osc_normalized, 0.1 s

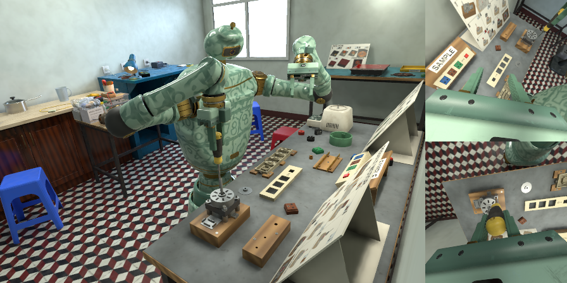R 397 -315 257, 0 -2 -100, -23 97 -2, 32. L 435 93 326, 33 -58 -75, -87 -49 0, 56. Base. Camera 954 -807 581, -70 60 -39, 67 73 -8

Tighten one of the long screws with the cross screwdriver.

[0.000, 0.001, 0.012, -0.001, 0.001, 0.022, 0.59, 0.000, 0.000, 0.000, 0.000, 0.000, 0.000, -0.01, 0.000, 0.000, 0.000]
